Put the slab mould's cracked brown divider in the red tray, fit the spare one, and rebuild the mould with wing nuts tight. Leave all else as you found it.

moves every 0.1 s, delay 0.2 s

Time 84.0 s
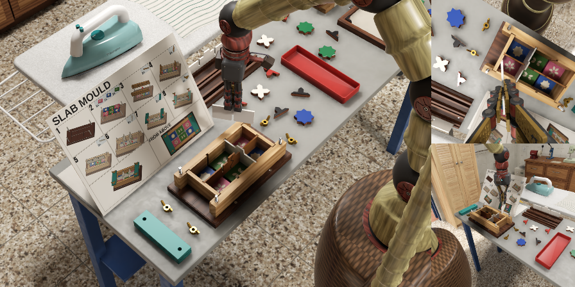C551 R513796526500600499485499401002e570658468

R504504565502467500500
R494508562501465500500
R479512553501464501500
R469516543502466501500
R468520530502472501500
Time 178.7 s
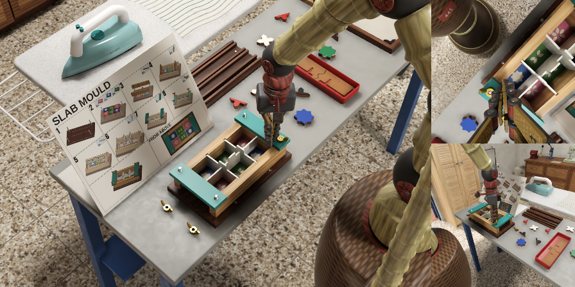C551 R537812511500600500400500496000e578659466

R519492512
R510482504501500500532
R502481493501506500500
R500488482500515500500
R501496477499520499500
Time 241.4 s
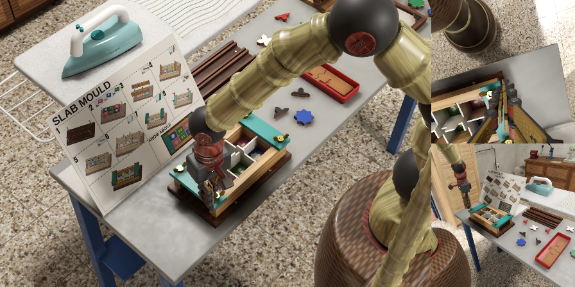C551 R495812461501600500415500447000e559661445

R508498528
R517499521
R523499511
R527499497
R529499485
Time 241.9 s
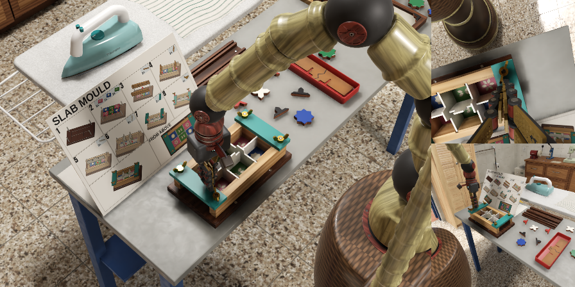C551 R498811473500600499415500447000e560661450

R525499474
R518499467
R505498468
R494499474
R484499483
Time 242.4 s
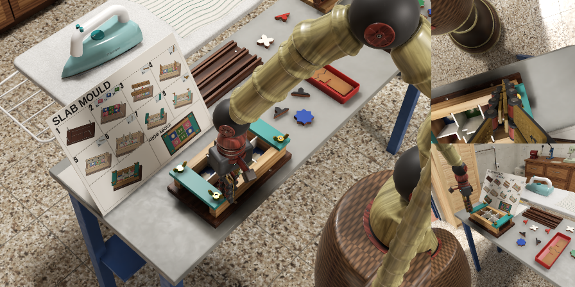C551 R509811461500600501415500447000e569657444

R477499493499499500500
R473498505
R475498514
R481498522
R489498527
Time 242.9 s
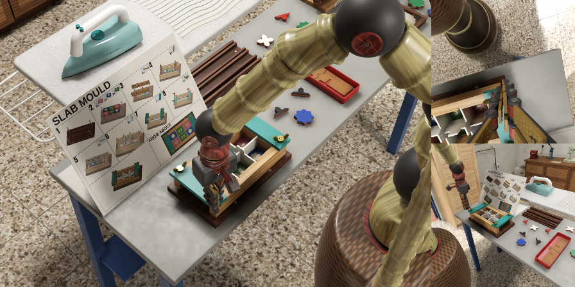C551 R497812459500600500416500446000e561660444

R498498530
R507498529
R516499521
R523499511
R528499497501499500500
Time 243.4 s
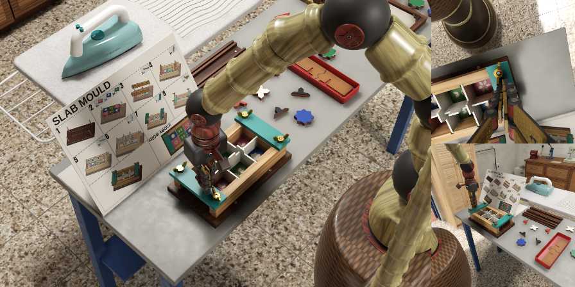C551 R496812472500600499416500446000e559662450

R529499485
R525498474
R518499467
R506499468
R494499474
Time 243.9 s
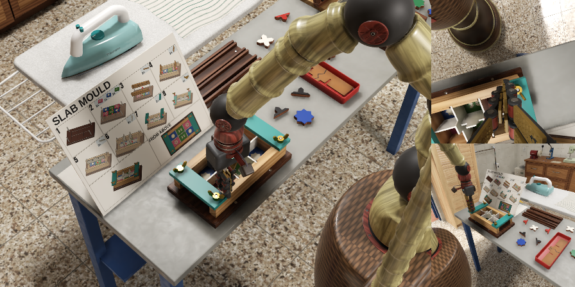C551 R508812466499600500416500445000e567658447

R484499484
R476499493
R473498504
R475498513
R481498522
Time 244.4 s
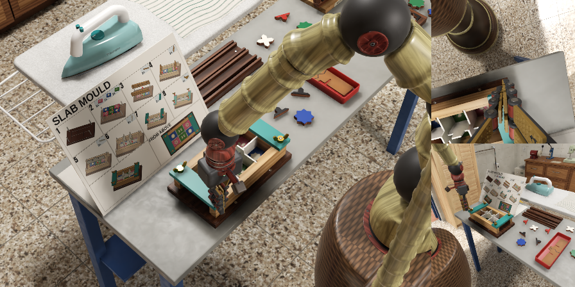C551 R500812457500600500416501445000e562660443

R489498527
R498498530500499501500
R507498529
R516499521
R523499511
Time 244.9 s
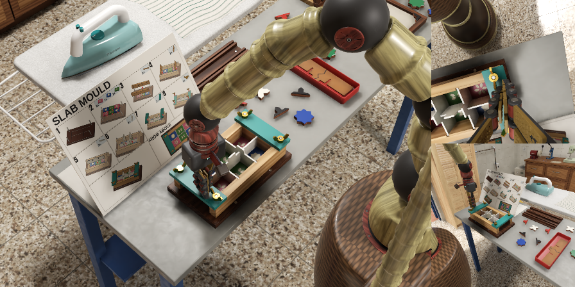C551 R494812469500600499417500445000e558662448

R528499497
R529498485
R525498475
R518499468
R506499469
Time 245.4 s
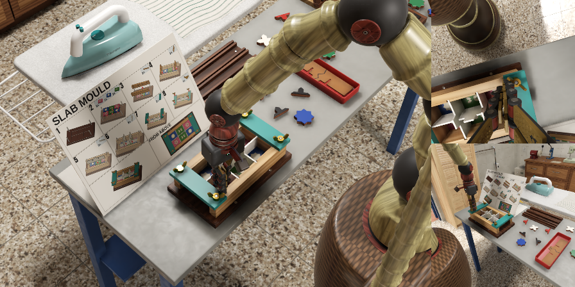C551 R506812469500600500417499445000e565659449

R495499474
R485499483
R476499492
R473498503
R475499513
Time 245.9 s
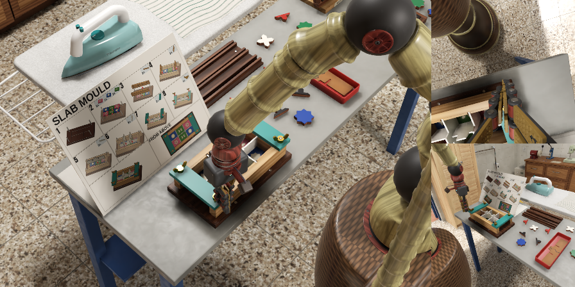C551 R505812457500600501417500445000e566658443

R480498522500499501500
R488498528
R498498529
R508499527
R510492518
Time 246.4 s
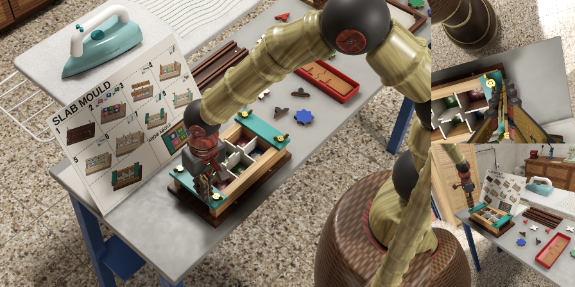C551 R494812466500600500417500444000e558662447

R507482508501500500532
R506481496501506500500
R510488485500516500500
R512495481500520500500
R512497482500519500500
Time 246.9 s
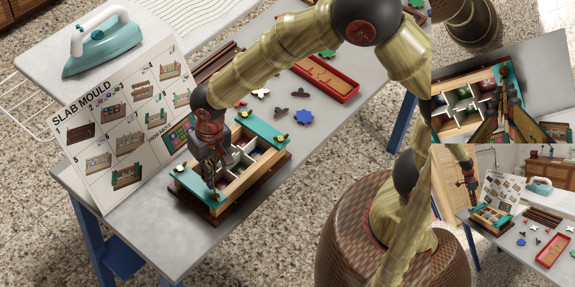C551 R497807471500600500414500449000e563659449

R508497489500513500500
R505498495
hold
hold
R501500500
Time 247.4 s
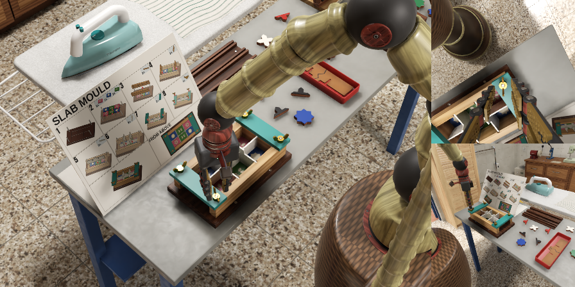C551 R501806464500600501404500471032e567657445

R502506500
R502513500499501500500
R502516500
R501514501
R501508500
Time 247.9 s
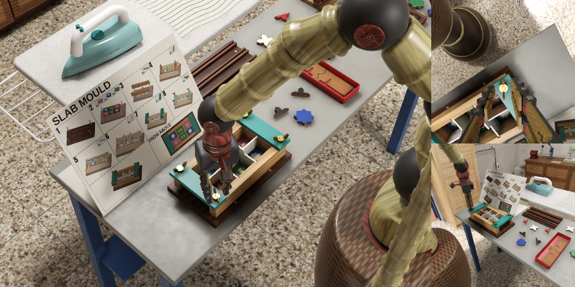C551 R501810464500600500404500471032e565658446

hold
hold
R502499500500500500468
hold
hold
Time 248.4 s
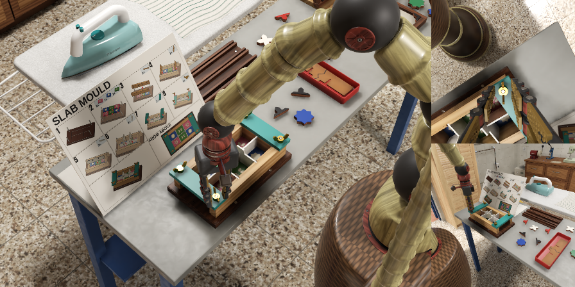C551 R501814464500600500404500471032e562660447

hold
hold
hold
hold
hold
hold
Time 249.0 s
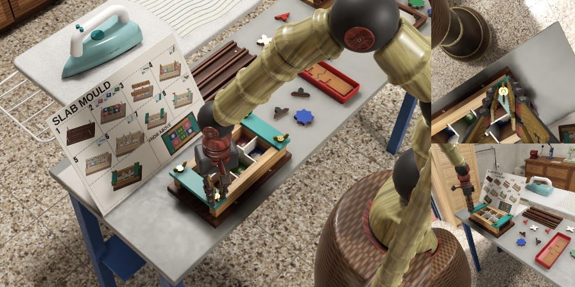C551 R501814464500600500404500471016e562661447

hold
R501498500500503500500
R501498500500517500500
R501498500500532500500
R501498500500541500500
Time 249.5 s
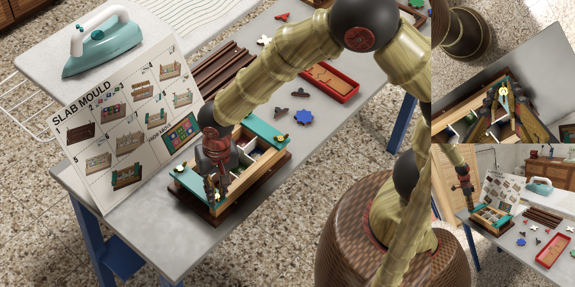C551 R501814464500600500404500473015e561661447

R501498500500543500500
R501498500500542500500
R501498500500542500500
R501498500500543500500
R501498501500542500500
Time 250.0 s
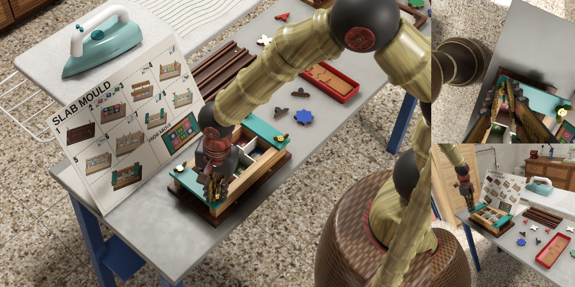C551 R502814464500600500411500546015e562660447

R501498501500534500500
R501498501500525500500
R501498501500514500500
hold
R501498501501502501500
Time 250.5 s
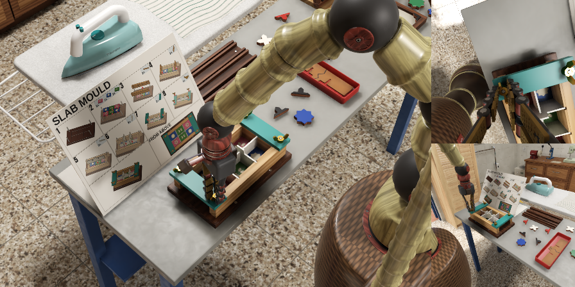C551 R501814464501600499450501587015e561661447

hold
hold
R502498501501501501515
hold
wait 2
R502498500
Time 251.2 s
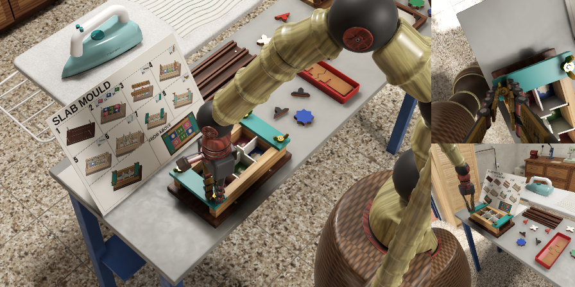C551 R501814464501600499454501589015e561661447

R501498499
R501497499
R501487500500498500500
R503476500500495500540
R508469498500484501540
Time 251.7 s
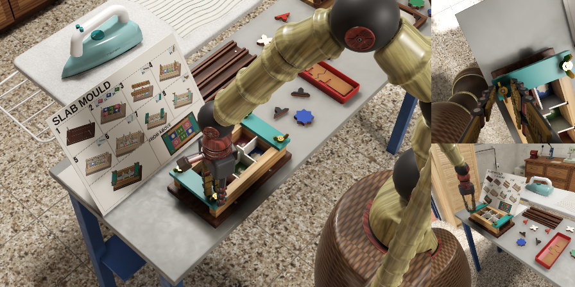C551 R501813464500600500454500589030e563660446

R516469496500472500540
R527467494500461500540
R535464492500454500540
R541462490500451500540
R541462490500451499540
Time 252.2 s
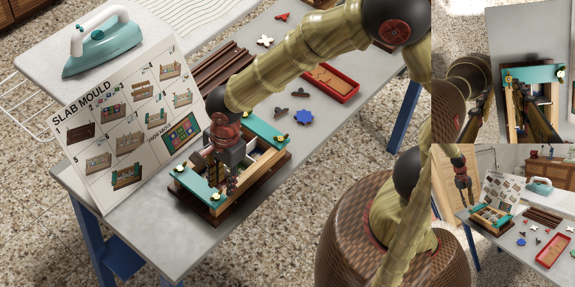C551 R509798463499600500419500559043e581651441

R534469492500459499534
R524477495500470499500
R513488498500483499500
R505495500
hold
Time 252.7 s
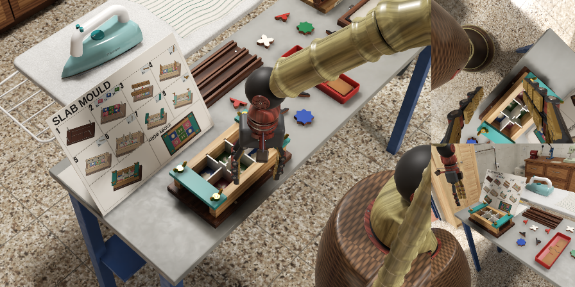C551 R525783459499600500400499495082e602646435

hold
hold
hold
R503498499
hold
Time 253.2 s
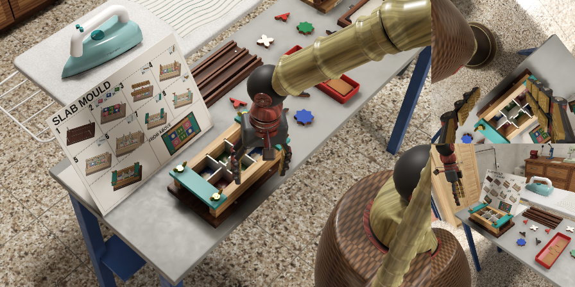C551 R526782459500600500401500489089e603646435

hold
hold
hold
hold
hold
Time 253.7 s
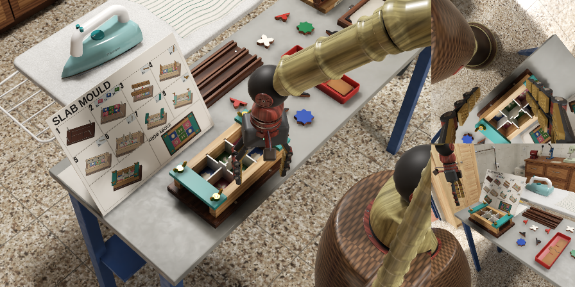C551 R526782458500600500401500490089e603646435

hold
hold
hold
hold
hold
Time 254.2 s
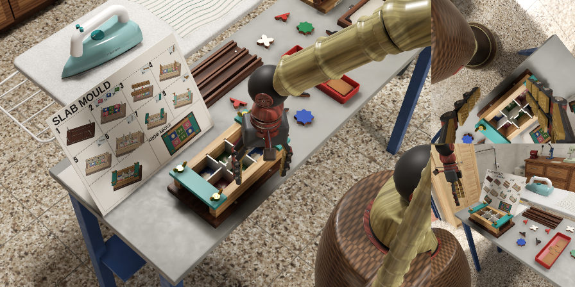C551 R526782458500600500401500490089e603646435

done
